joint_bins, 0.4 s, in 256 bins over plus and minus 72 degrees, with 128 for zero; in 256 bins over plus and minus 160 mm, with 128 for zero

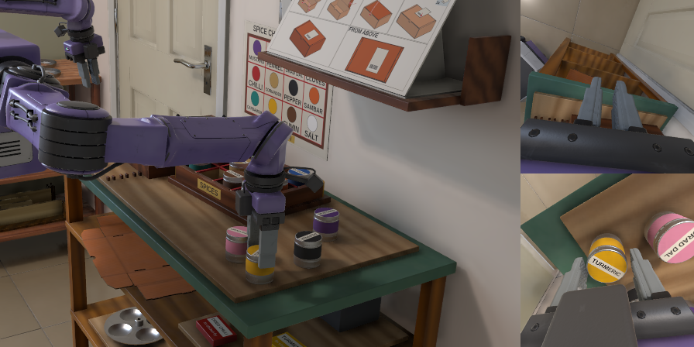R joints 71 105 100 109 -59 -97 -125, 360 -539 904, 0 -1 -100, 36 93 -1, 59. L joints 155 74 28 113 -56 -94 -26, 479 395 1004, 19 7 -98, 98 8 20, 18. Torso joints 730. Base. Camera -349 -1414 1466, 59 73 -35, 79 -61 5

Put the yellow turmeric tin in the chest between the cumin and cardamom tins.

129 129 130 128 130 124 129 107 128 128 128 128 128 128 128 49 128 128 128 128
